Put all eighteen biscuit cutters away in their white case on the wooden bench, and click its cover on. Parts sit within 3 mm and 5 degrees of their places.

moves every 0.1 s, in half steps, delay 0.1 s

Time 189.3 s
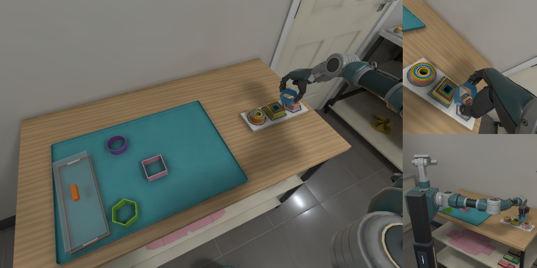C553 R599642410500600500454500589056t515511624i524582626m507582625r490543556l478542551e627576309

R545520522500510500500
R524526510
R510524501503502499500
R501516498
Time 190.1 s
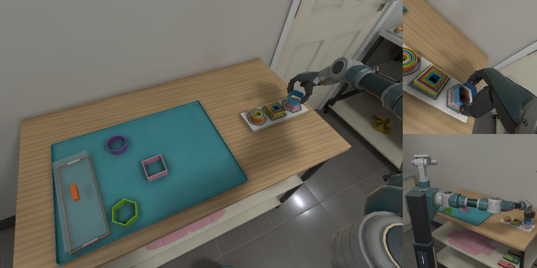C553 R605648413500600500457500590056t515511624i524582626m507582625r490543556l478542551e624579312

hold
hold
hold
hold
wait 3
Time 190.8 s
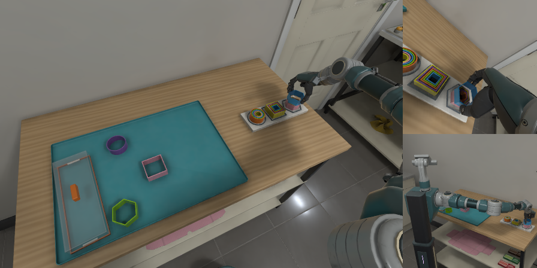C553 R605648413500600500457500590056t515511624i524582626m507582625r490543556l478542551e625580312

hold
R496498494500502500500
hold
R496500494500502500500
R498504495
R498508495
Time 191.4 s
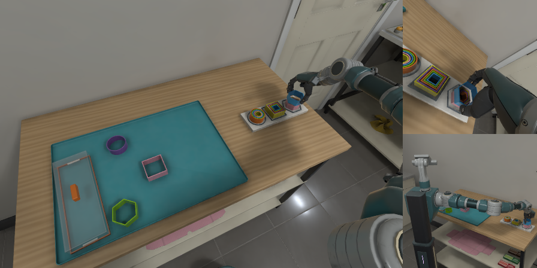C553 R604649412500600500458500591056t515511624i524582626m507582625r490543556l478542551e625580311

R497508497
R497506497
R499506497
R499508496
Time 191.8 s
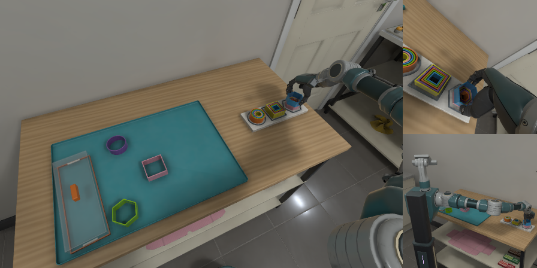C553 R604651412500600500458500591056t515511624i524582626m507582625r490543556l478542551e624580312

R499508496
R499506496
R499506496
R499508496
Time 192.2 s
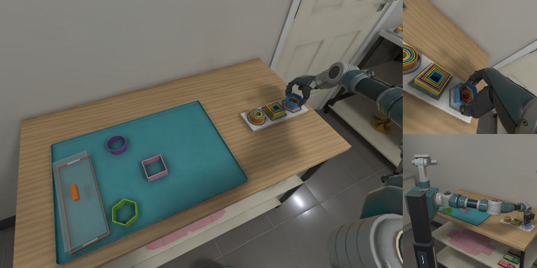C553 R604653412500600500458500591056t515511624i524582626m507582625r490543556l478542551e624580313

R499508496
R499508497
R499506497
R498506495
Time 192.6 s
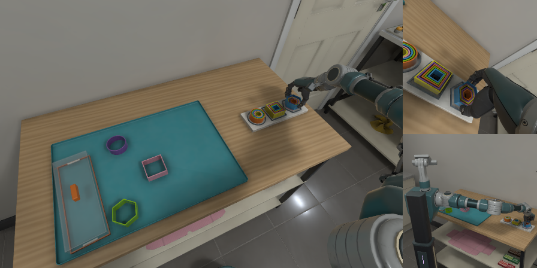C553 R604655413500600500458500591056t515511624i524582626m507582625r490543556l478542551e623580313

R498506495
R498504495
hold
hold
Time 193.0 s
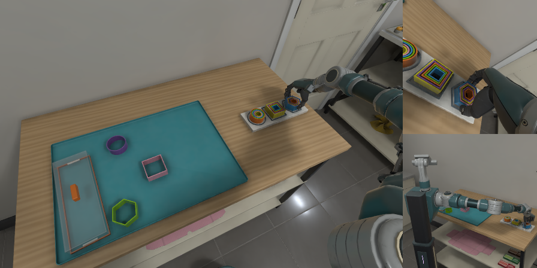C553 R604657412500600500458500591056t515511624i524582626m507582625r490543556l478542551e623580314

R498498495
hold
Rt500506500i500497500m500497500
R499500496t501500500i500500501m500499500
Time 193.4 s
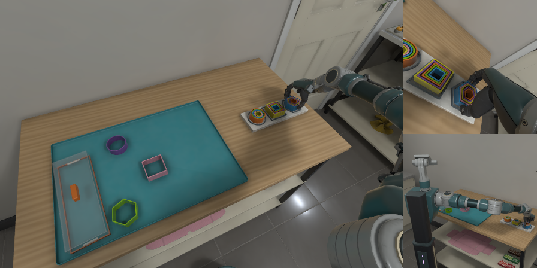C553 R604657412500600500458500591057t515510624i524582626m507582626r490543556l478542551e623580314

Rt500499500i500501500m500501500
R498502495t500499500i500502500m500502500
R498500495t500498500i500502500m500502500
Rt500497500i500503500m500503500
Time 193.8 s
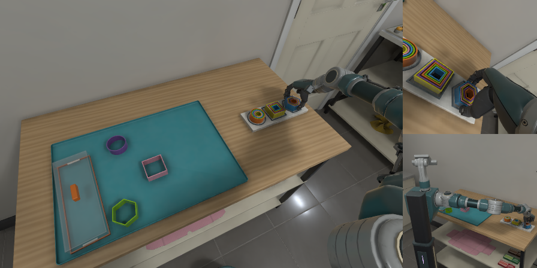C553 R604658412500600500458500591061t515509624i524584626m507584625r490543556l478542551e622580314

R499486496t500492500i500508500m500508500r500498504l500499503
R499470496t500492500i500509499m500509500
R488456492500498500500r500498507l501498506
R467446485500494500500
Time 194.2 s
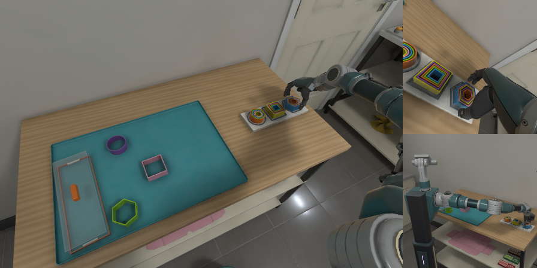C553 R603653412500600500458500591078t515501624i524593625m507593626r490541560l478540555e624580312

R441450475500490500500r500500504l500500503
R414466468500484500500r500500502l500500502
R394482464500482500500r500500502
R386492463500482500500r500500502
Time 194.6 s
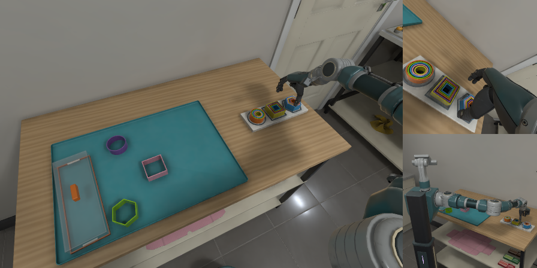C553 R584645406500600501448500585079t515500624i524594625m507594625r490540565l478539559e626578310

R386498463500480500500l501500501
R388498464500480500500e481504519
R388498462500480500500
R386496461500482500500
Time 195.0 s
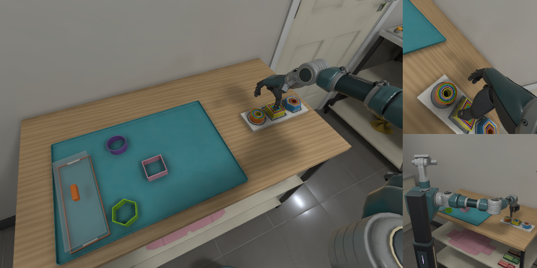C553 R561645398501600501436500577079t515500624i524594625m507594625r490541566l479539559e623578313

R388498462500482500500
R388498464499480502500
R388500462500480500500
R388498462500480500500
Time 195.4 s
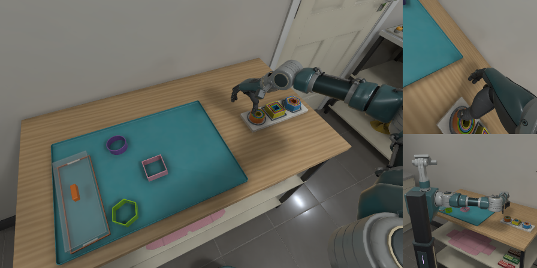C553 R540645392501600500427500568079t515500624i524594625m507594625r490541566l479539559e616577320

R388496462500482500500
R388498462500482500500
R389498460500480500500
R391498460499480502500
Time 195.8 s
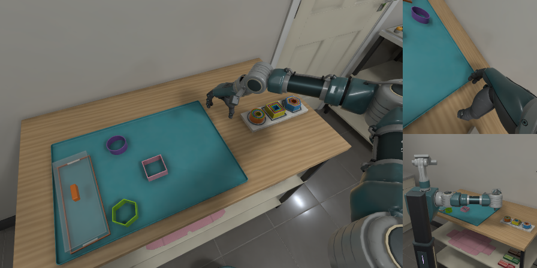C553 R516645384501600500418501557079t515500624i524594625m507594625r490541566l479539559e604577329

R390496462499482502500
R388498462500482500500e424494537
R388498462502480501500e418492535
R388496462502480501500e416494528
